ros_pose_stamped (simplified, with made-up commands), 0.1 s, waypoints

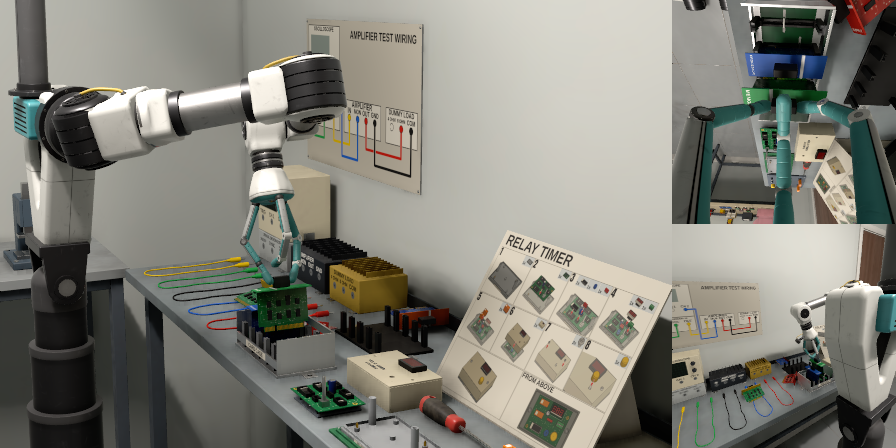R 375 -202 157, -3 -37 -93, 87 -47 16, 39, tips 0 -24 201, 19 13 201, 27 -16 165. Base. Camera -434 -2036 676, 44 87 -21, 89 -45 0
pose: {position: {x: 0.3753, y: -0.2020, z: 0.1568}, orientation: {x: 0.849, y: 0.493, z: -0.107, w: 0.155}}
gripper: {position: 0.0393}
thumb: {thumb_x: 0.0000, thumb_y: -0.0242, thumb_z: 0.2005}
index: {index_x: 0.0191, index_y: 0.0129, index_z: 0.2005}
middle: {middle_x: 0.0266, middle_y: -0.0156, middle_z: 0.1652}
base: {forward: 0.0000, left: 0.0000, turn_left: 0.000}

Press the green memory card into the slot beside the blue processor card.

pose: {position: {x: 0.3748, y: -0.2124, z: 0.1348}, orientation: {x: 0.849, y: 0.493, z: -0.106, w: 0.154}}
gripper: {position: 0.0247}
thumb: {thumb_x: 0.0000, thumb_y: -0.0214, thumb_z: 0.2000}
index: {index_x: 0.0159, index_y: 0.0092, index_z: 0.1996}
middle: {middle_x: 0.0265, middle_y: -0.0157, middle_z: 0.1652}
base: {forward: 0.0000, left: -0.0001, turn_left: 0.000}
